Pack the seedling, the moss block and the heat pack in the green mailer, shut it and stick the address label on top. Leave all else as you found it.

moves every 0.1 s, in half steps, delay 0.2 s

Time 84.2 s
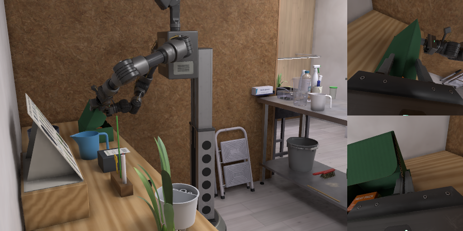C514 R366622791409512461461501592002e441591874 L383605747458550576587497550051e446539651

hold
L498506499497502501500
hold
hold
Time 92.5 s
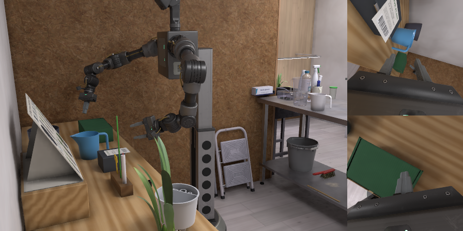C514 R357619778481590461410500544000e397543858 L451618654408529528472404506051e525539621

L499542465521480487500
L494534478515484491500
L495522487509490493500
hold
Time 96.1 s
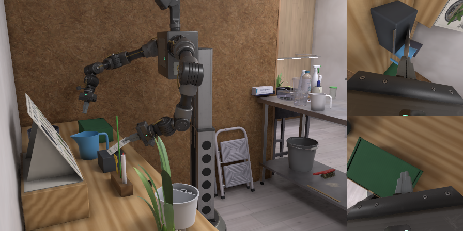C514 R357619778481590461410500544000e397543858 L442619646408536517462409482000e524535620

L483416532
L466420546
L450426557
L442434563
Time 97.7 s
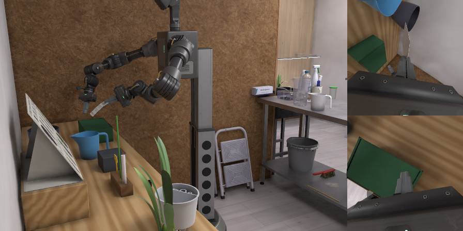C514 R357619778481590461410500544000e397543858 L406587706408536517462409482000e487562634

L460524598e443586606
L460524598e449574609
L461524596e452560606
L461526596e455546605
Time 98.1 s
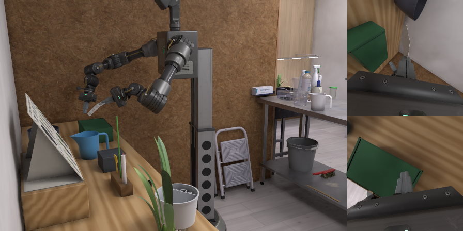C514 R356619778481590461410500544000e397543858 L397592728408536517461409482000e474581657

L460526598e458536602
L461528596e463526595
L464538589e471518586
L469544576e479514571
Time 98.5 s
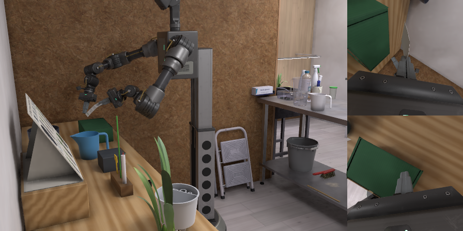C514 R356619778481590461410500544000e397543858 L388598749408536517462409482000e465589679

L478544558e489512554
L487538536
L495522517
hold
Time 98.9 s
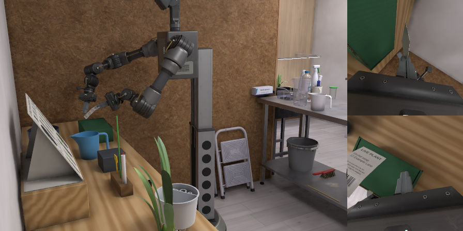C514 R356619778481590461410500544000e397543858 L382607764408536517462409482000e462592691

hold
L501500498
L498504499
L498520499
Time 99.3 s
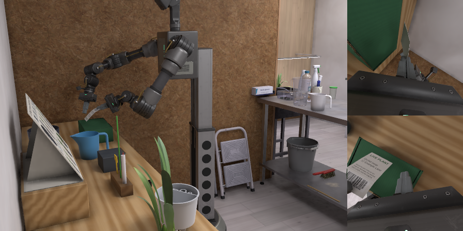C514 R357619778481590461410500544000e397543858 L381609765408536517462409482000e462592692

R502500496 L501538498500502500500
R509502482 L504544500
R518506462 L506542500
R525510443 L509536504
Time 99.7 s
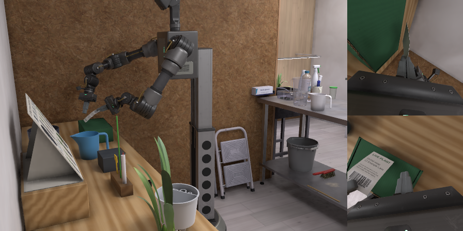C514 R357619778481590461410500544000e397543857 L381614765408536517462409483000e464593691

R532516433500502500500e497512449 L513534505
R530522437 L513532505
R523526449 L510530502
R519530460 L507528503
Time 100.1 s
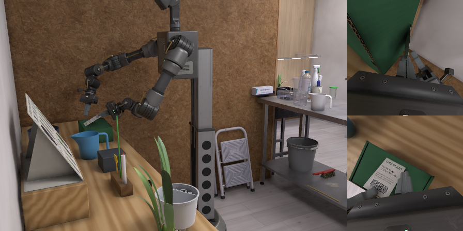C514 R362622765481590461410500544000e397546847 L383622766408536518461409483000e468595693

R515532469 L507526505
R510528480 L506516502
R504520491
R502518496 L502500501
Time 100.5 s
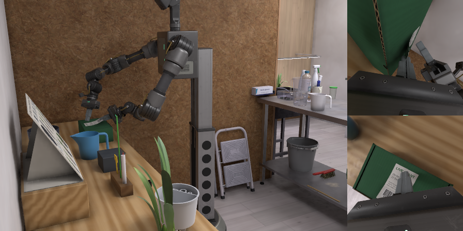C514 R366628757481590461410500545000e398550841 L385628766408536518461409483000e470597694

R502518501
R502512501
hold
hold
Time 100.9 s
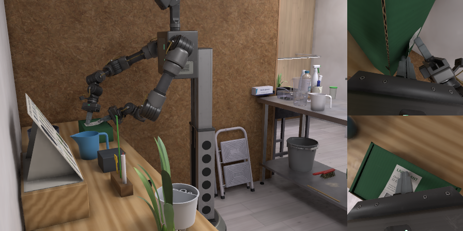C514 R366631757480590461411500545000e399552840 L385628766408536518462409483000e470597694

L500494500500500500514e493496495
L500490500
hold
hold
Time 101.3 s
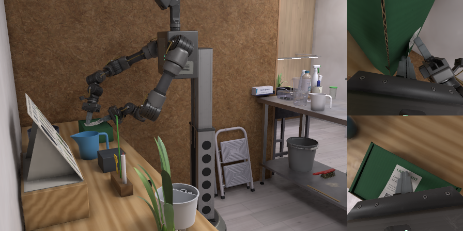C514 R366631757480590461411500545000e399552840 L385627766408535518462409483008e469596694

hold
L502500501
L515498506
L530496512
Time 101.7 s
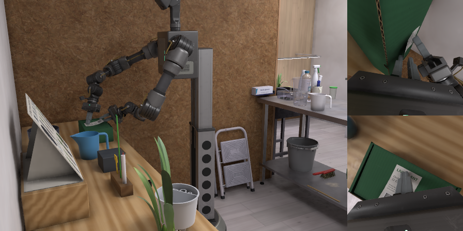C514 R366631757480590461411500545000e399552840 L385627767408535518462409483014e469596694

L536494513
L540492508500500500513
L550484495
L557476476500500500528
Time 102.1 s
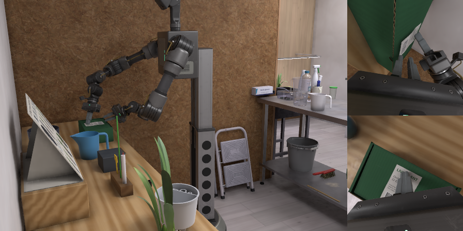C514 R366631757480590461411500545000e399552840 L393625769408536518461409483014e472599696

L566470466
R502508501 L568468461500500500536e576524477
R509496504 L559472466e588526486
R518482509 L541478474e572520493
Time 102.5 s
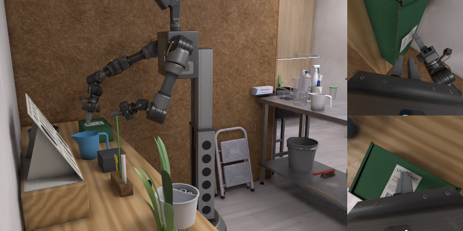C514 R366631757480590461411500545000e399552840 L407619763409536519461410483028e483602690

R531480515 L521486487
R542492519 L508496497
R534508516
R518514509
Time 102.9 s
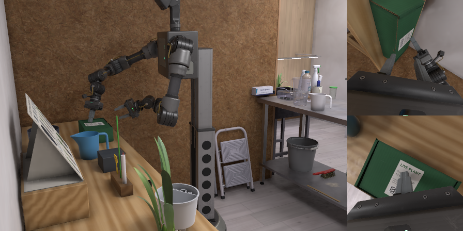C514 R373628759481590461410500545000e399552845 L413616759409536518461410483050e493605689

R506520502
R503520499
R501512498
R502508501
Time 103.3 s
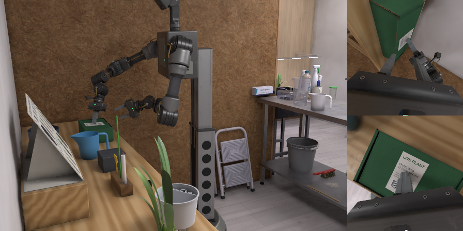C514 R375631761480590461411500545000e400554847 L413616759408536518461409483050e493605689

R509494504e497490507
R519480508
R531478513
R546492519
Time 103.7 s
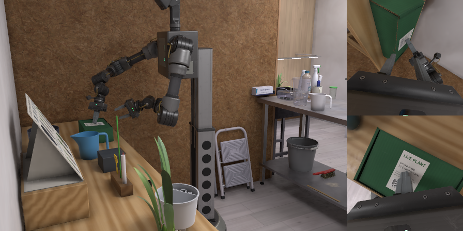C514 R376630761481590461410500545000e400553848 L412616759408536518461409483050e493604689

R537506515
R516516509
R504522502
R500522500
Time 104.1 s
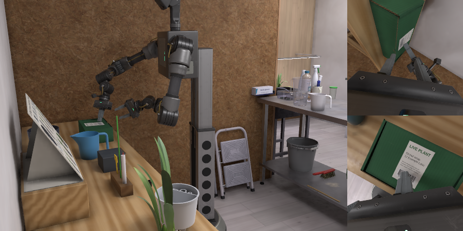C514 R384630764481590461411500545000e401554852 L413616760408536518461409483050e493604689

R503512499
R502510501
hold
hold
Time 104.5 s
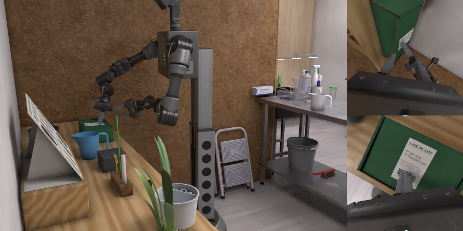C514 R383632764480590461411500545000e402556852 L413616760408536518461409483050e493604689

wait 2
R501488503
R499468508501500498510
R494450519
R496446537500500500526e489460537
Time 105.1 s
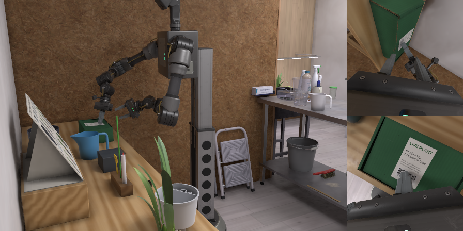C514 R384630765481590461410500545000e401554853 L413616759408536518461409483050e493604689

R497440555
R498440568500500500531
R495442569
R495446565501500498511
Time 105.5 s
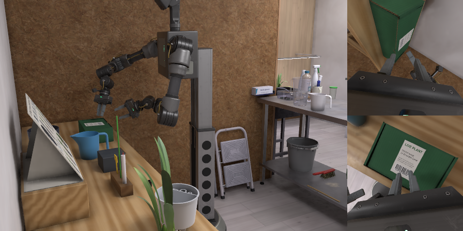C514 R383618774480590461411500545032e400546864 L413616759408536518461409483050e493604689

R496456552
R498470536
R499484519
hold
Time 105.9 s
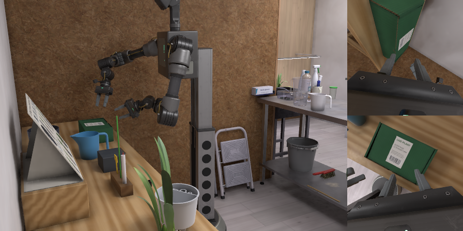C514 R382608787481590461411500545050e401539875 L413616760408536518461409483050e493604689

hold
hold
hold
hold
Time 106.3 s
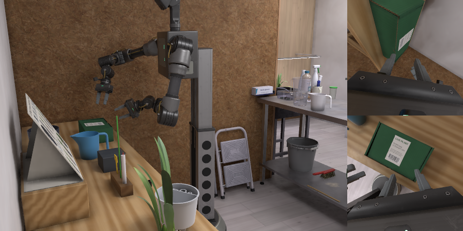C514 R382606788481590461411500545050e402538875 L413616759408536518461409483050e493604689

hold
hold
hold
hold
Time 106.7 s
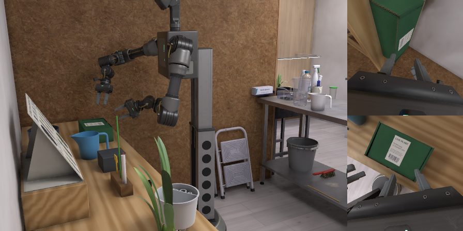C514 R382606788481590461411500545050e402538875 L413616760408536518461409483050e493604689

hold
hold
hold
hold
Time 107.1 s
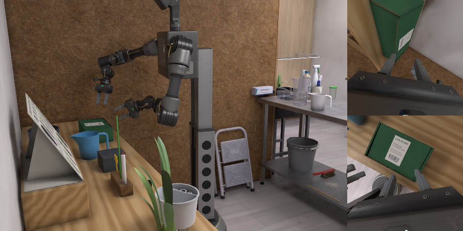C514 R382606788481590461411500545050e402538875 L413616760408536518461409483050e493604689

done
